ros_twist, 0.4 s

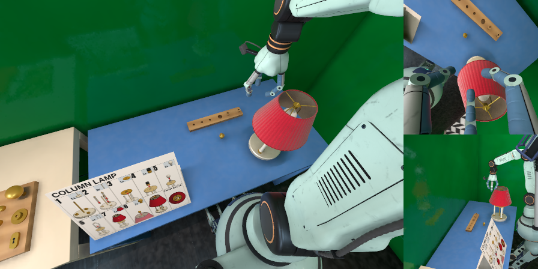R 357 -128 391, 0 -1 -100, 15 -99 1, 53, tips 0 -41 147, 27 16 147, -27 15 147. Base. Head -18 61. Camera 35 189 793, 46 -15 -87, -31 -95 0

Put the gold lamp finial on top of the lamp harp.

twist: {linear: {x: 0.065, y: 0.104, z: -0.063}, angular: {x: 0.00, y: 0.00, z: 1.41}}
gripper: {position: 0.037}
thumb: {thumb_x: 0.000, thumb_y: 0.014, thumb_z: -0.001}
index: {index_x: -0.010, index_y: -0.005, index_z: -0.002}
middle: {middle_x: 0.008, middle_y: -0.005, middle_z: -0.002}
cmd_vel: {linear: {x: 0.000, y: 0.000}, angular: {z: 0.000}}
head: {pan: 0.00, tilt: 0.00}
